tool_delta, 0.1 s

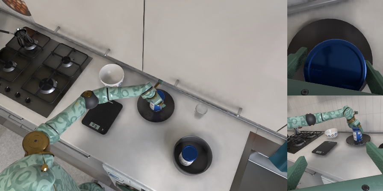R -1 1098 34, -11 11 99, 99 -1 11, 110. L 107 1312 661, 35 91 23, 55 0 -84, 100. Camera 1411, 2 89 46, 100 -2 0

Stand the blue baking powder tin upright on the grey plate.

R500500500 L500500500500500500510
